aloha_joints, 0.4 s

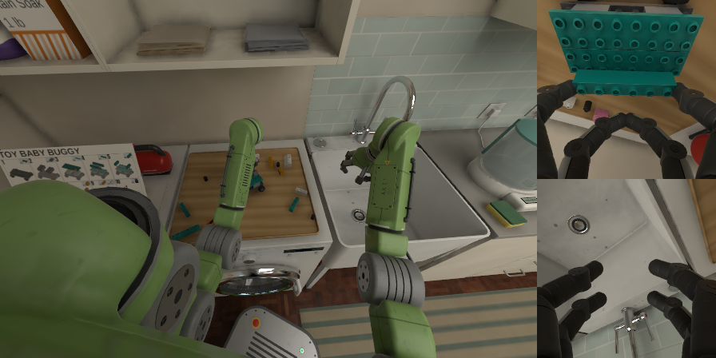R joints -15 17 54 56 135 127 66, 655 -43 165, 41 11 -91, 7 99 16, 44, tips 18 -30 146, 18 30 146, -18 30 146, -18 -30 146. L joints 12 -7 61 71 108 140 76, 531 368 105, 20 34 -92, -87 49 0, 89, tips 18 50 146, 18 -54 146, -18 -5 146, -18 4 146. Torso joints 687. Base. Camera 104 34 679, 57 28 -77, 43 -90 0
[0.210, -0.116, 1.071, 1.243, 1.888, 2.445, 1.327, 0.70, 0.018, 0.050, 0.146, 0.018, -0.054, 0.146, -0.018, -0.005, 0.146, -0.018, 0.004, 0.146, -0.261, 0.288, 0.951, 0.970, 2.362, 2.209, 1.157, 0.35, 0.018, -0.030, 0.146, 0.018, 0.030, 0.146, -0.018, 0.030, 0.146, -0.018, -0.030, 0.146, 0.687, 0.000, 0.000, 0.000]

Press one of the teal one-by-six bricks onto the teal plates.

[0.211, -0.114, 1.051, 1.250, 1.901, 2.429, 1.341, 0.58, 0.018, 0.014, 0.140, 0.018, -0.001, 0.135, -0.018, 0.034, 0.117, -0.018, -0.035, 0.117, -0.261, 0.288, 0.951, 0.971, 2.362, 2.210, 1.157, 0.35, 0.018, -0.030, 0.146, 0.018, 0.031, 0.146, -0.018, 0.031, 0.146, -0.018, -0.031, 0.146, 0.687, 0.000, 0.000, 0.000]
